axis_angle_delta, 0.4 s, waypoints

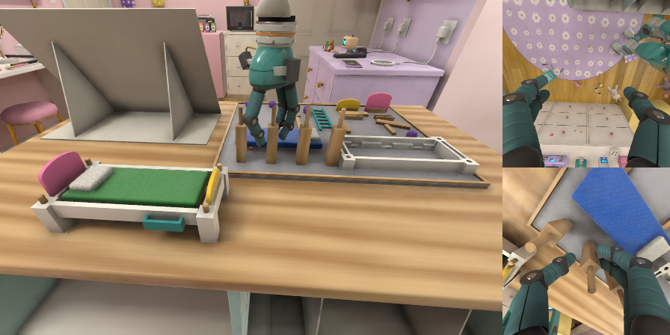R 407 -356 872, 1 0 -100, -6 -100 0, 31, tips 0 -24 146, 12 24 147, -12 24 147. L 300 389 1097, 0 0 -100, -76 -65 0, 112, tips 0 66 145, 12 -64 147, -12 -64 147. Base. Head -46 35. Camera 170 -63 1058, 57 -59 -57, -72 -70 0

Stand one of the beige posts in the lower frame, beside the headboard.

right position: 0.0 0.0 0.0; gripper: 1.9; thumb: 0.0 0.6 0.0; index: 0.0 -0.5 0.0; middle: 0.0 -0.6 0.0
left position: 0.0 0.0 0.0; gripper: 11.3; thumb: 0.0 0.0 0.0; index: 0.0 -0.1 0.0; middle: 0.0 -0.1 0.0
base: 0.0 0.0 0.0
